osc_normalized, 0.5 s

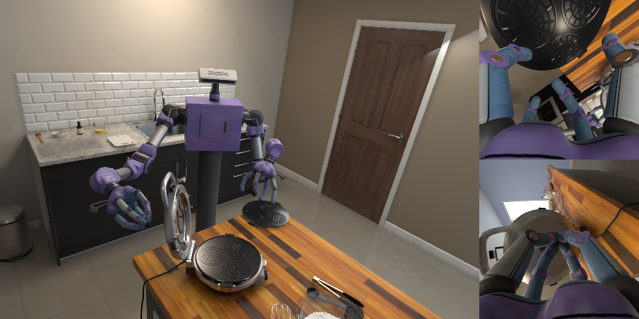R 899 -355 208, 74 62 -25, -59 43 -68, 5, tips 0 -13 179, 11 -1 179, -1 11 179, -11 -2 179. L 534 171 96, 42 -41 -81, 75 66 5, 170, tips 0 110 179, 79 0 179, 0 -80 178, 7 0 165. Camera 1818 -273 873, -89 23 -40, 21 97 10

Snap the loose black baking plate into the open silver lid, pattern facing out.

[0.000, 0.000, 0.000, 0.000, 0.000, 0.000, 1.00, 0.000, -0.007, -0.003, 0.000, 0.000, 0.000, 0.000, 0.000, 0.000, 0.000, 0.000, 0.000, -0.381, -0.099, 0.025, -0.011, 0.052, -0.262, -0.74, 0.000, 0.000, 0.000, 0.000, 0.000, 0.000, 0.000, 0.000, 0.000, 0.000, 0.000, 0.000]
